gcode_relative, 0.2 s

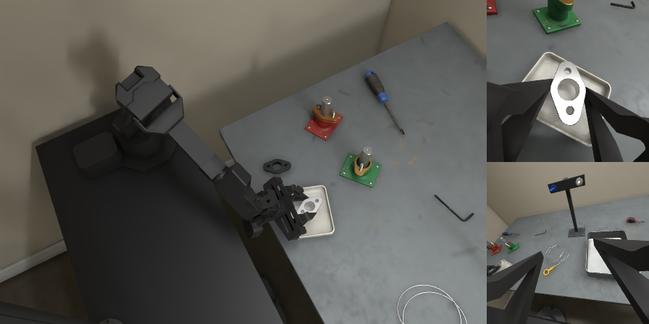R 262 -477 317, 88 22 -42, 24 -97 -1, 66. L 358 52 49, 67 -6 -74, -7 -100 1, 41. Camera 140 -240 1086, 11 42 -90, 89 -44 -9

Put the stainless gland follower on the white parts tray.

T2 G91 G1 X0.0 Y0.0 Z0.0 A0.0 B0.0 C0.0 S36.4
